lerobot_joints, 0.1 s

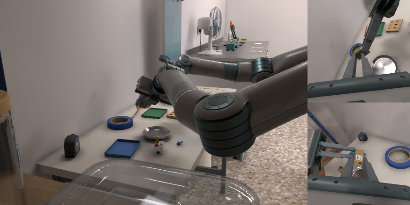R joints 63 1 -46 50 -90 59 -20, 797 174 132, 15 87 -46, 74 -41 -54, 30. L joints 59 49 -63 102 -132 42 -2, 788 219 141, 75 -41 -53, -64 -64 -42, 17. Torso joints 641. Camera 164 1031 442, 55 -79 -28, -82 -57 -2
{"right_j1.pos": 62.8, "right_j2.pos": 0.8, "right_j3.pos": -46.2, "right_j4.pos": 50.3, "right_j5.pos": -90.1, "right_j6.pos": 58.7, "right_j7.pos": -19.7, "right_grip.pos": 23, "left_j1.pos": 59.2, "left_j2.pos": 49.2, "left_j3.pos": -62.8, "left_j4.pos": 101.6, "left_j5.pos": -132.2, "left_j6.pos": 41.8, "left_j7.pos": -2.3, "left_grip.pos": 13, "t1.pos": 640.7}

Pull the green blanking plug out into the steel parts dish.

{"right_j1.pos": 62.8, "right_j2.pos": 0.9, "right_j3.pos": -46.1, "right_j4.pos": 50.4, "right_j5.pos": -89.9, "right_j6.pos": 58.6, "right_j7.pos": -19.8, "right_grip.pos": 15, "left_j1.pos": 59.2, "left_j2.pos": 49.1, "left_j3.pos": -62.9, "left_j4.pos": 101.5, "left_j5.pos": -132.0, "left_j6.pos": 41.8, "left_j7.pos": -2.4, "left_grip.pos": 0, "t1.pos": 640.8}
